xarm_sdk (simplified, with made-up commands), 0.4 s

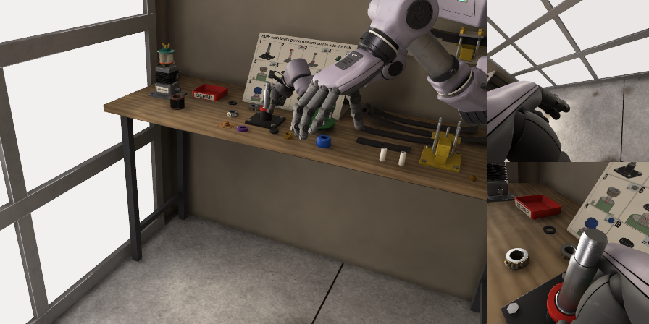R 419 -454 45, 37 -2 -93, -16 -99 -4, 28, tips 16 18 108, 24 76 109, 5 45 63, -12 43 56, -28 40 51. L 593 425 346, 0 0 -100, -100 0 0, 96, tips 15 12 123, 26 -105 124, 5 -106 125, -16 -106 122, -40 -102 103. Base. Camera 940 1120 644, -24 -86 -44, -97 25 4
right.set_servo_cartesian([418.9, -454.4, 45.5, -177.6, -21.9, -10.1])
right.set_gripper_position(247)
right.move_thumb(15.9, 17.6, 107.6)
right.move_index(23.6, 75.7, 108.5)
right.move_middle(5.0, 45.3, 62.8)
right.move_ring(-11.7, 42.6, 56.2)
right.move_little(-27.7, 39.9, 51.4)
left.set_servo_cartesian([592.8, 424.7, 346.0, -180.0, 0.0, -90.0])
left.set_gripper_position(850)
left.move_thumb(15.0, 12.0, 123.1)
left.move_index(25.9, -105.4, 124.4)
left.move_middle(5.0, -106.2, 125.3)
left.move_ring(-16.1, -106.3, 121.7)
left.move_little(-39.7, -102.0, 103.2)
base.move(0.0, 0.0, 0.0)

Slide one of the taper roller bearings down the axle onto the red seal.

right.set_servo_cartesian([419.2, -455.3, 128.5, -177.6, -21.9, -10.1])
right.set_gripper_position(316)
right.move_thumb(15.9, 11.3, 113.6)
right.move_index(24.5, 81.1, 115.1)
right.move_middle(5.0, 43.2, 70.1)
right.move_ring(-11.7, 40.6, 62.4)
right.move_little(-26.7, 37.9, 56.4)
left.set_servo_cartesian([592.6, 424.7, 345.9, -180.0, 0.0, -90.0])
base.move(0.1, 0.1, 0.0)
